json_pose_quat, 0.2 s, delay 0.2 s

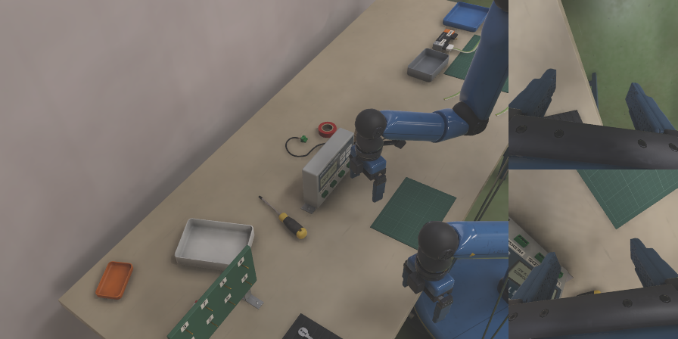R 431 -255 131, 0 0 -100, 0 100 0, 94. L 523 97 131, 0 0 -100, 0 100 0, 94. Base. Camera 1037 513 1218, -24 -65 -72, -89 45 -11
{"right": {"position": [0.431, -0.255, 0.131], "rotation": [0.001, 0.000, -1.000, 0.000], "gripper": 0.094}, "left": {"position": [0.523, 0.097, 0.131], "rotation": [0.000, 0.000, -1.000, 0.000], "gripper": 0.094}, "base": [0.000, 0.000, 0.000]}

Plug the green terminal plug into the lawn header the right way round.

{"right": {"position": [0.425, -0.267, 0.147], "rotation": [-0.040, -0.017, -0.999, 0.006]}, "base": [0.000, -0.002, 0.009]}
